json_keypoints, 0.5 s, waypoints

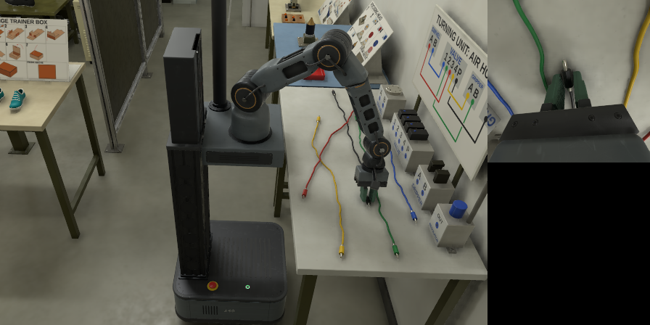R 461 -213 866, 0 -24 -97, -100 -2 0, 19. Base. Camera 38 -1249 1843, 0 77 -63, 100 2 3
{"arm": {"points": [460.9, -184.1, 982.7, 480.3, -213.1, 866.3, 441.7, -213.8, 866.4]}, "base": [0.0, 0.0, 0.000]}

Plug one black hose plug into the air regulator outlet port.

{"arm": {"points": [460.3, -184.6, 999.8, 471.4, -213.5, 883.4, 451.1, -214.2, 883.4]}}
